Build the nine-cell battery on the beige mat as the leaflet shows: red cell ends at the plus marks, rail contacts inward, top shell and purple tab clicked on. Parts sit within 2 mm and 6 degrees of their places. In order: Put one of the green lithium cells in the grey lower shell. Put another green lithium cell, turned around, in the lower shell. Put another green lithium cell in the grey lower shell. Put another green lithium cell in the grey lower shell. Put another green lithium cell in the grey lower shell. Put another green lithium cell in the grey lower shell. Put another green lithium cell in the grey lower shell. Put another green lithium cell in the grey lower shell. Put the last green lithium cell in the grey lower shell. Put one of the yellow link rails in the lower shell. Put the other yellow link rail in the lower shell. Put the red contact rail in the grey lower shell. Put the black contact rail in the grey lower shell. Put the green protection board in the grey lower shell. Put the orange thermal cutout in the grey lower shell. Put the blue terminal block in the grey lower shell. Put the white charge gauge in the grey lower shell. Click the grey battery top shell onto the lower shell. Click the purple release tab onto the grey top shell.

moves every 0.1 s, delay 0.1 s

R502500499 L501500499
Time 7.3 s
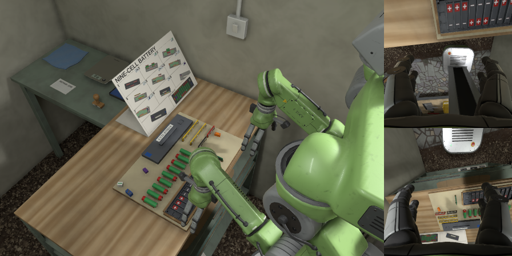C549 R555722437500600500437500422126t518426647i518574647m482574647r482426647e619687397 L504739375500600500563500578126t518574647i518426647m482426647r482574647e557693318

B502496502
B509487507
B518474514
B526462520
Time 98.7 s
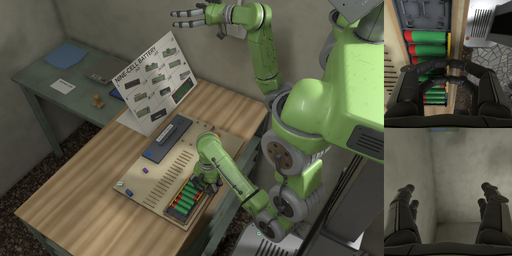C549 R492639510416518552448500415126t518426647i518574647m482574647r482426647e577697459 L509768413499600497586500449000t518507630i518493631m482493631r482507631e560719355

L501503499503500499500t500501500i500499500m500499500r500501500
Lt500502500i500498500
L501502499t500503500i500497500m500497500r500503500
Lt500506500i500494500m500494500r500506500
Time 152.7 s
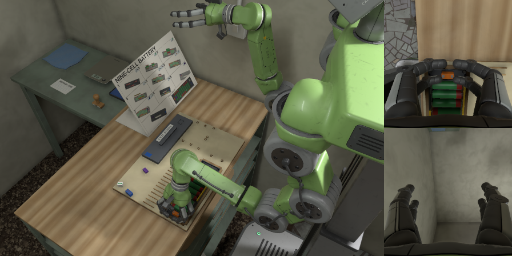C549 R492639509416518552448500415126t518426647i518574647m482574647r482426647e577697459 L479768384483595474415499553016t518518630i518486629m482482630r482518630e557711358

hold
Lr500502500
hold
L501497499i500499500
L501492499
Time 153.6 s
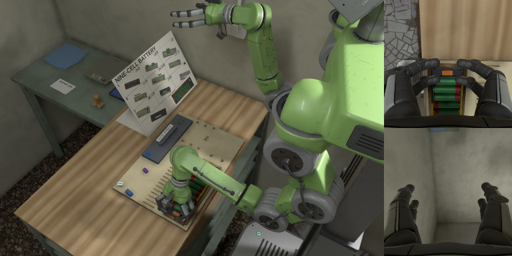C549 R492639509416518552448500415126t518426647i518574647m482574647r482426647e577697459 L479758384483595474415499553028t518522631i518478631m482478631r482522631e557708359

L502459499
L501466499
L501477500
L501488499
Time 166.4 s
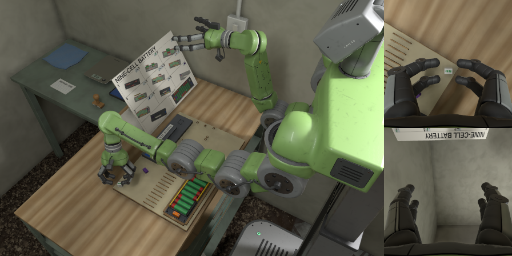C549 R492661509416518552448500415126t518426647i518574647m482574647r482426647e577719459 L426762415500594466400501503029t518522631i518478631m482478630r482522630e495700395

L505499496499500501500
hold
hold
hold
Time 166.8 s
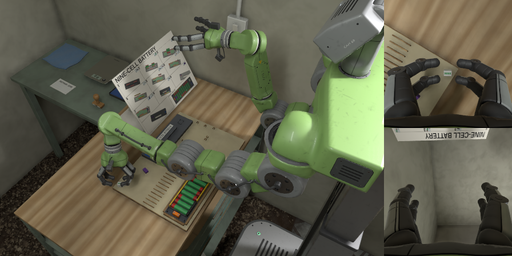C549 R492662509416518552448500415126t518426647i518574647m482574647r482426647e577719459 L426762415499594465400500503029t518522631i518478631m482478630r482522630e495700395

hold
hold
L505498497
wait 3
L505502497
L505505497
L506509497
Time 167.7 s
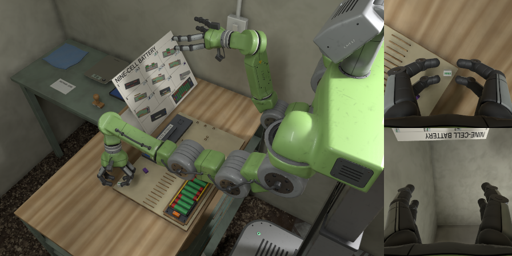C549 R492662509416518552448500415126t518426647i518574647m482574647r482426647e577719459 L426763415499594465400500503029t518522631i518478631m482478630r482522630e495700396

L506511497
L506510496
L505507496t500498500i500503500m500502500r500498500
L505504496t500492500i500508500m500508500r500492500
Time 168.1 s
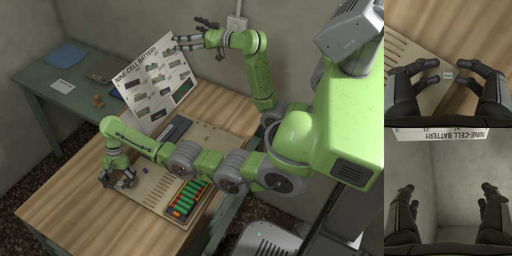C549 R492662509416518552448500415126t518426647i518574647m482574647r482426647e577719459 L426768415499594465400501503028t518522631i518478631m482478630r482522630e495701396

L506502497t500497500i500503500m500504500r500496500
Lt500498499i500503499m500504499r500496499
Lt500501500i500502500m500501500r500499500
Lt500498500i500505500m500504500r500496500
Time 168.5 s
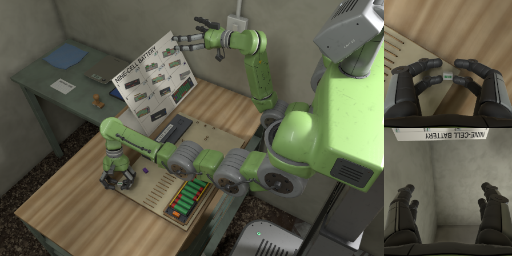C549 R492662509416518552448500415126t518426647i518574647m482574647r482426647e577719459 L426769415499594465400500503019t518518630i518483630m482483630r482517630e495702396

Lt500497501m500504501r500496501
L505498496t500496500i500505500m500504500r500496500
Lt500496500m500499500r500501500
Lt500496500m500500499r500501500
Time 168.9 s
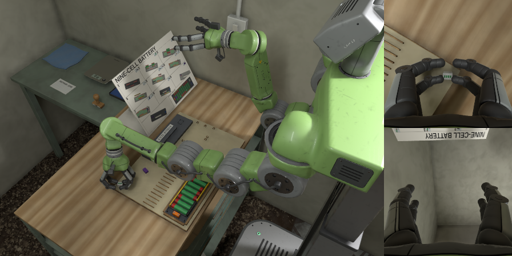C549 R492661509416518552448500415126t518426647i518574647m482574647r482426647e577719459 L426768415499594466400500503010t518514631i518488630m482485631r482515631e495701396

Lt500500499i500502499m500504498r500497498
Lt500499498i500504497m500507497r500493497
hold
Li500503498m500507497
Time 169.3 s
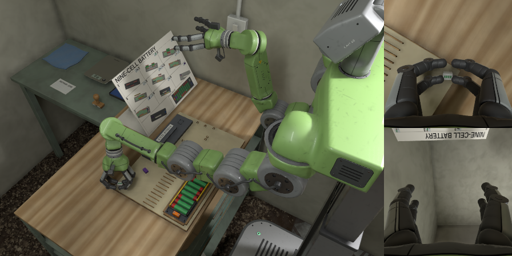C549 R492662509416518552448500415126t518426647i518574647m482574647r482426647e577719459 L426769415499594465400500503005t518512629i518492628m482485630r482515631e495701396

Lt500499499i500503499m500508496r500492496
L506495496t500499499m500509496r500491496
L506491496t500498499i500503499r500490495
L506486497
L505482497t500499500
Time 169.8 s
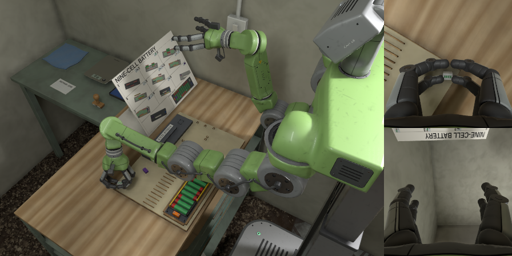C549 R492662509416518552448500415126t518426647i518574647m482574647r482426647e577719459 L426767415499594466400500503000t518511628i518495627m482485631r482515631e495701395

L508482497500501500500m500510495
L511484498
L521488502500503500500
L532491506500506500500
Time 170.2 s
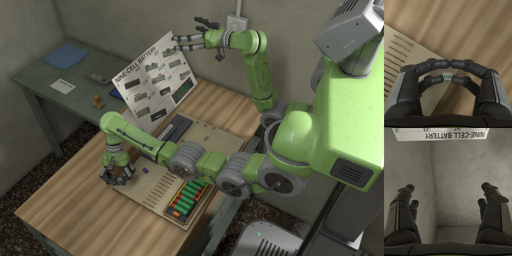C549 R492662509416518552448500415126t518426647i518574647m482574647r482426647e577719459 L428760416498594466400500504000t518510628i518495627m482485631r482515631e499702395

L546494509500508499500
L555493513500509499500
L560494515500510499500
L562496515500511499500
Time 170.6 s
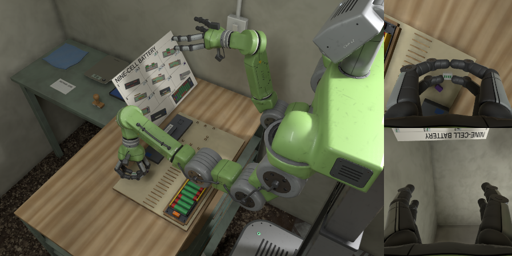C549 R492662509416518552448500415126t518426647i518574647m482574647r482426647e577719459 L446757421494594468401499516000t518510628i518495627m482485631r482515631e515709392

L562499515499511499500
L562501516499511499500
L563503516499511499500
L563505515499511499500
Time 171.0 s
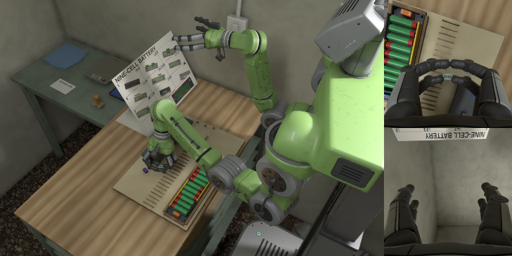C549 R492661510416518552448500415126t518426647i518574647m482574647r482426647e577719459 L471756428488594469405498532000t518510628i518495627m482485631r482515631e533712388

L562507515499511499500
L560508515499511499500
L552508513499509499500
L543508510499507499500
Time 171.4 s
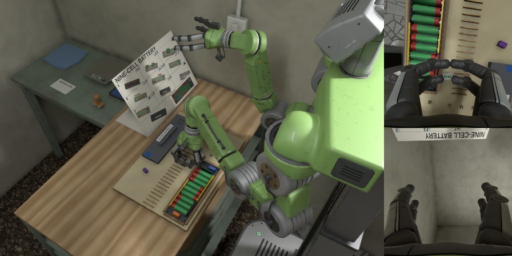C549 R492661509416518552448500415126t518426647i518574647m482574647r482426647e577719459 L495758435483594471412499547000t518510628i518495627m482485631r482515631e544714384

L530511506499505499500
L517514503500503499500
L508513501
L503510499
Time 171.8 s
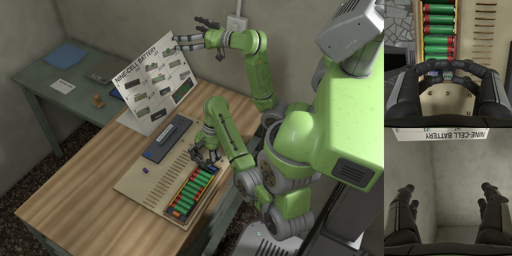C549 R492662510416518552448500415126t518426647i518574647m482574647r482426647e577719459 L506763438481594471415499553000t518510628i518495627m482485631r482515631e547717383

L502506498
hold
Le495479506
hold
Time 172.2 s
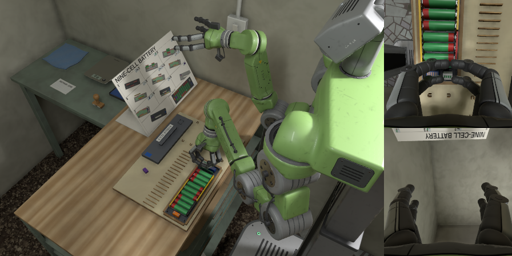C549 R492662510416518552448500415126t518426647i518574647m482574647r482426647e577719459 L506765438482594471415500553000t518510628i518495627m482485631r482515631e547718383

hold
hold
hold
L500500498
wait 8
L501502498500500498500
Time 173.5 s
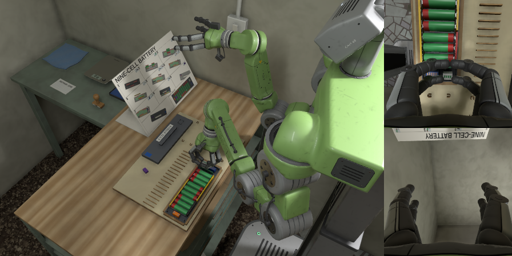C549 R492662510416518552448500415126t518426647i518574647m482574647r482426647e577719459 L506765437482594471415500553000t518510628i518495627m482485631r482515631e547718383

L501503498500499497500
L501504499
L501504499e495500507
L501503498e495499506
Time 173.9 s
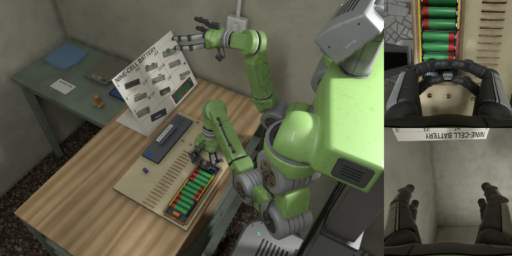C549 R492662510416518552448500415126t518426647i518574647m482574647r482426647e577719459 L506766437485594471414502552000t518510628i518495627m482485631r482515631e546718383

L502503498e495499506
Lt500502501i500497501m500507497r500494497
L501502499t500506502i500490503m500501499r500500499
Lt500508503i500486504m500497500r500504500
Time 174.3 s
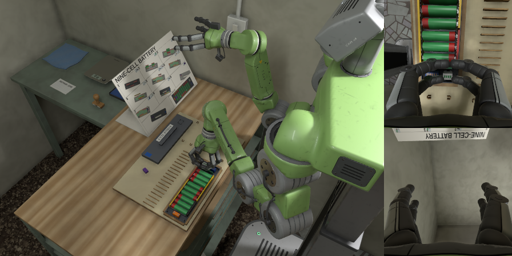C549 R492662510416518552448500415126t518426647i518574647m482574647r482426647e578719459 L506767437485594471414502552004t518512629i518493628m482485631r482515631e546718383

Lt500507502m500496500
Lm500496500r500504500
hold
hold
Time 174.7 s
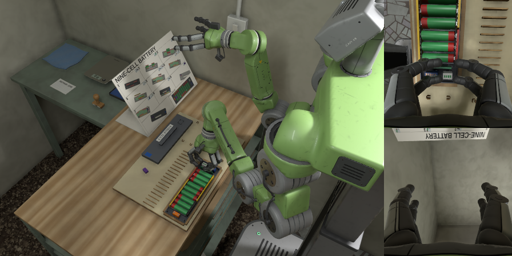C549 R492662510416518552448500415126t518426647i518574647m482574647r482426647e578719459 L506767437485594471415502552022t518519631i518482631m482481631r482519630e546718383

L501496498
L501492498501500500500t500502500i500498500m500498500r500502500
L499489501501498500500
L497488504501495501500i500498500
L491491512503488503500
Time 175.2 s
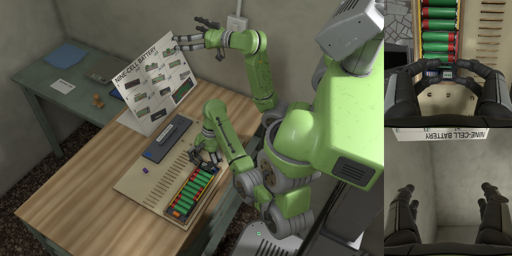C549 R492662509416518552448500415126t518426647i518574647m482574647r482426647e578719459 L505764438485595472414501550025t518521631i518480631m482479631r482521630e546715384

L484495521505479505500
L478497529507471507500
L474496533509466508500
L473496533510462508500
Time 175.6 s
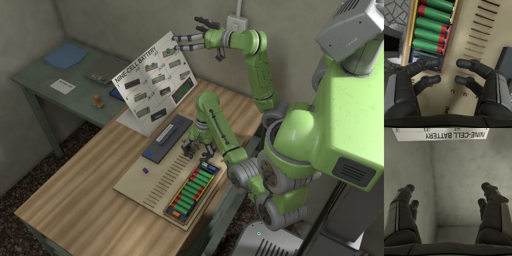C549 R492662510416518552447500415126t518426647i518574647m482574647r482426647e578719459 L498762448487596474402492519026t518521631i518479631m482479631r482521630e539716396

L474496532510460508500
L476496529509460508500
L478496526509460507500
L480496523509459507500
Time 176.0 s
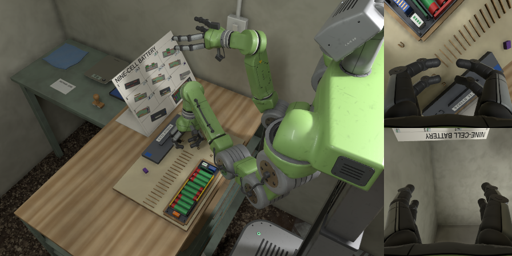C549 R492662510416518552447500415126t518426647i518574647m482574647r482426647e578719459 L486761462490597479409482462026t518521631i518479631m482479631r482521630e530715409

L481497521509459507500
L483497518509459506500
L485498515509459505500
L487499512508459504500
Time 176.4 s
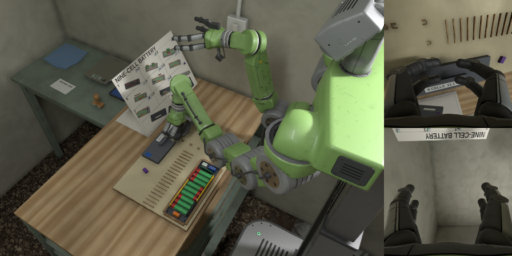C549 R492662510416518552447500415126t518426647i518574647m482574647r482426647e578719459 L478760472493598484449483416026t518521631i518479631m482479631r482521630e523710415

L489500510508459504500
L490500507507459503500
L492501504507459503500
L494502502506459502500
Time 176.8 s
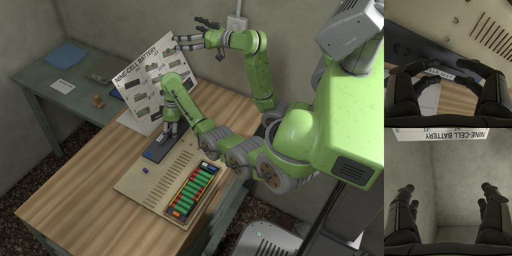C549 R492662510416518552447500415126t518426647i518574647m482574647r482426647e578719459 L473761478496599490506490401026t518521631i518479631m482479631r482521630e519706418

L496503499506459501500
L498502497506459501500
L499502495505461500500
L501503493504467499500
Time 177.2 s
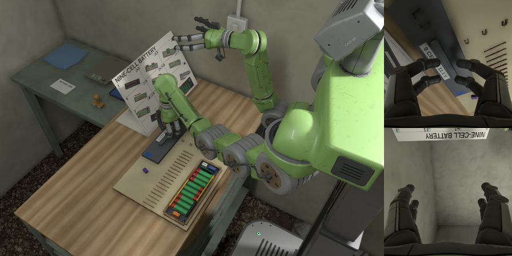C549 R492662510416518552448500415126t518426647i518574647m482574647r482426647e578719459 L470762480498600496561498421026t518521631i518479631m482479631r482521630e517706416

L501503492503474500500
L502501493502483500500
L502500495501491500500
L502500496500496500500
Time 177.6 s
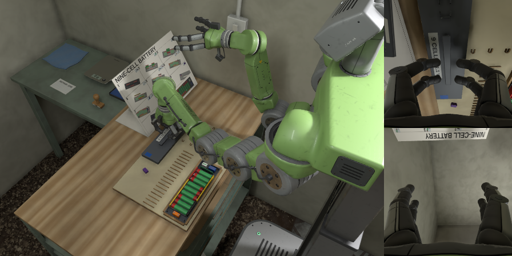C549 R492662510416518552448500415126t518426647i518574647m482574647r482426647e578719459 L470763478500600500584500445026t518521631i518479631m482479631r482521630e517709414

hold
hold
hold
L503502496
L502505496500500500500
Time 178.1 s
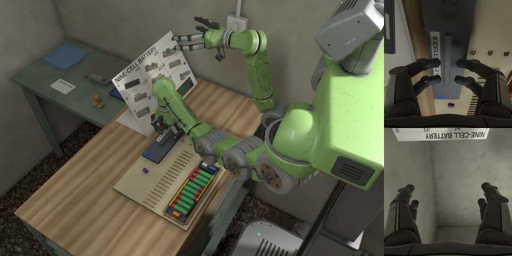C549 R492662510416518552448500415126t518426647i518574647m482574647r482426647e578719459 L470763478500600499585500447026t518521631i518479631m482479631r482521630e517709414

L502508496500499500500
L502509497
L502509497
L502507497t500496500i500503500m500503500r500497500
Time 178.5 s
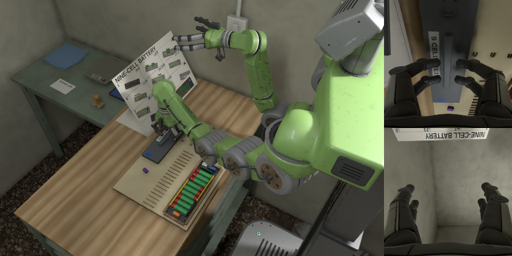C549 R492662510416518552448500415126t518426647i518574647m482574647r482426647e578719459 L470767478500600499585499448026t518521631i518479631m482479631r482521630e517709414

L502505496t500494500i500505500m500505500r500495500
Li500505500m500505500
L502500496t500496500i500505500m500505500r500495500
Li500505500m500505500r500495500
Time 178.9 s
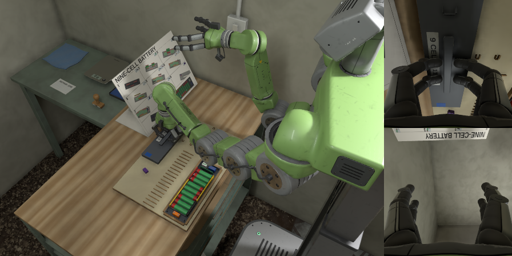C549 R492662510416518552448500415126t518426647i518574647m482574647r482426647e578719459 L470769478500600499585499448016t518516631i518484631m482483631r482517630e517709414

Lt500498500i500505500m500505500r500495500
Lt500502500i500501500m500500499r500495500
L503498496t500500499i500503498m500503498r500497499
L503493496t500496497i500508495m500508495r500493495
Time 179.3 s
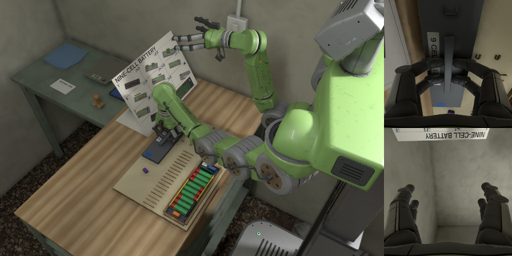C549 R492662510416518552448500415126t518426647i518574647m482574647r482426647e578719459 L470769478500600499585500448014t518516631i518486631m482485631r482513631e517709414

L502486496t500493496i500513493m500513493r500489493
L502480495500502500500t500493496i500512493m500513493r500488493
L503479493500506500500i500511494r500489494
L504484488500515500500
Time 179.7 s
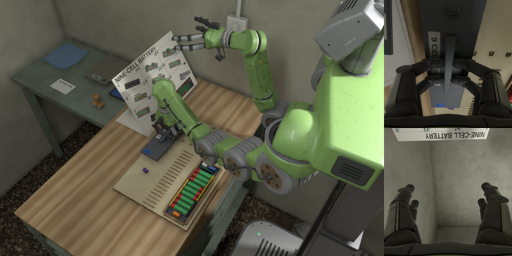C549 R492662510416518552448500415126t518426647i518574647m482574647r482426647e578719459 L470763478500600500583500445010t518514630i518488630m482487630r482513630e517709414

L506490483500524500500
L508495477499534500500
L510495474499541500500
L511495471499544500500
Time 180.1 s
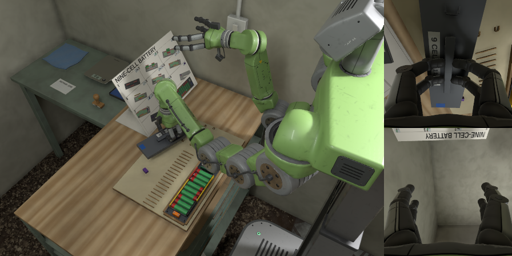C549 R492662510416518552448500415126t518426647i518574647m482574647r482426647e578719459 L473760470499600500551501414010t518514630i518488630m482487630r482513630e520715408

L511496469499546500500
L512497467499546499500
L513497467499547499500
L514498467499547500500
